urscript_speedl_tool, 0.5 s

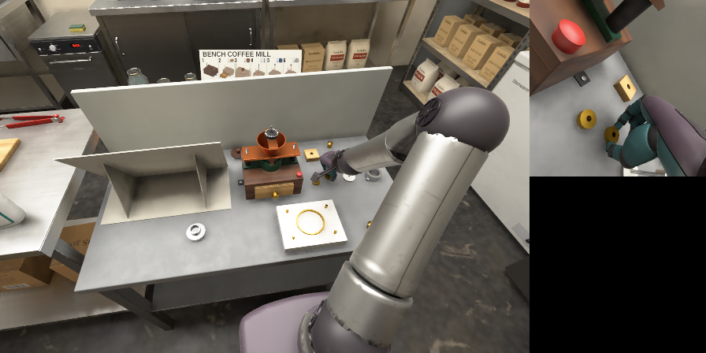R 237 705 598, 25 96 11, -35 -1 94, 11, tips 15 29 124, 15 66 125, 7 45 63, -10 43 56, -22 42 51. Base. Head -9 50. Camera 1482, 0 77 64, 100 0 0

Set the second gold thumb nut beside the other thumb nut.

speedl(in_tool([-0.002, 0.012, -0.113, 0.01, 0.04, 0.05]), a=5)
rq_move(101)
set_thumb([-0.001, -0.078, -0.001])
set_index([-0.001, 0.075, 0.000])
set_middle([0.000, -0.001, 0.014])
set_ring([0.000, -0.004, 0.010])
set_little([0.000, -0.004, 0.009])
set_base([0.000, 0.000, 0.000])
set_head([0.00, 0.00])
